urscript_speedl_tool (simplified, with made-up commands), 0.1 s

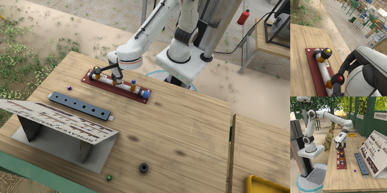R -87 679 560, -2 100 0, -37 -1 93, 15, tips 24 41 155, 25 89 156, 9 64 88, -15 60 80, -31 60 72. Camera 767, 8 83 55, 100 -9 0

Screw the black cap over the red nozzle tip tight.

speedl(in_tool([-0.002, -0.007, 0.001, 0.02, -0.01, 1.84]), a=5)
rq_move(255)
set_thumb([-0.006, -0.034, 0.014])
set_index([-0.008, 0.031, 0.015])
set_middle([0.000, 0.000, 0.000])
set_ring([0.002, 0.011, -0.012])
set_little([0.000, 0.000, 0.000])
